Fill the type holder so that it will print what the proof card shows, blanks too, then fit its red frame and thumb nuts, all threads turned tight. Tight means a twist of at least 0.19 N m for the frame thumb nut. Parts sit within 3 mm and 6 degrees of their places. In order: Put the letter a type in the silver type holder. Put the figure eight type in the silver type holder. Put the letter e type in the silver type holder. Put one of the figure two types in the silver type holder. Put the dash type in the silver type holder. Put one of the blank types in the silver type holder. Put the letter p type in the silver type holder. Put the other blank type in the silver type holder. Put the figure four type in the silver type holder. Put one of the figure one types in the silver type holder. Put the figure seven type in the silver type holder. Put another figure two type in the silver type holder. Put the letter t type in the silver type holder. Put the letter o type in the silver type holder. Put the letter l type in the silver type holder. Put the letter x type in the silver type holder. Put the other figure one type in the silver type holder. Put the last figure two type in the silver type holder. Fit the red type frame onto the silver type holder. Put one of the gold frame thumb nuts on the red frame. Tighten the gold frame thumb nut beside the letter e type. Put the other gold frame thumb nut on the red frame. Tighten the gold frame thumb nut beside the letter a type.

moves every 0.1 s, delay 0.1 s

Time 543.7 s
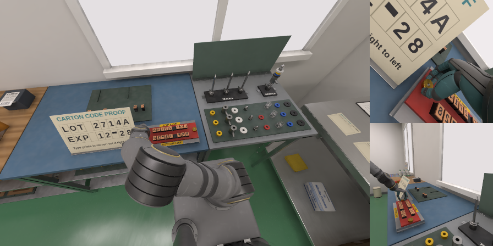C557 R446665339500600500480500598018t512523604i518554605m504554605e486564267 E491557

R501501502500554500500t503512497i500493498
R501501502500554500500t503511497i499494498m500498499
R501501501500545500500t503508498i499496499
R501500501500524500500t501503500i500499500m500499500
R501499501500502500500t501500500i500501500m500501500
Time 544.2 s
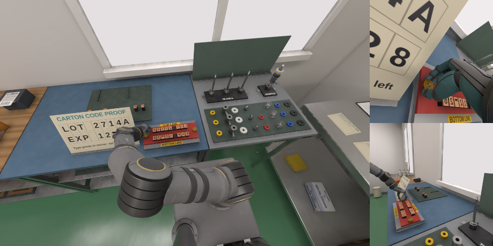C557 R446665339500600500538500593019t510523604i518554605m504554605e480573264 E491557

R501497501500483500500t501499500i500501500m500501500
R501496500500470500500t502498500i500502500m500502500
R501496500500463500500t501498500i500503500m500503500
R501497500500460500500t501497500i500504500m500504500
R501499500500459500500
